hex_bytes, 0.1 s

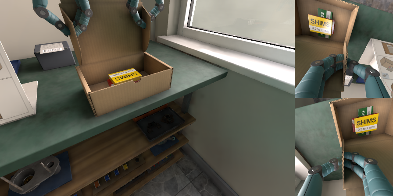R -9 60 442, -10 96 25, -91 1 -42, 0, tips 0 -9 142, 12 7 143, -12 6 143. L -178 60 334, -18 97 18, -74 -2 -67, 0, tips 0 9 142, 12 -5 143, -12 -6 144. Base. Head -27 38. Camera 1033, 0 62 79, 100 0 0

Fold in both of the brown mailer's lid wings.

8127FA8067F17CC814FFF80080080080080080080080080080980480B8007E37EFFFF800800800800800800800800800800800800800800
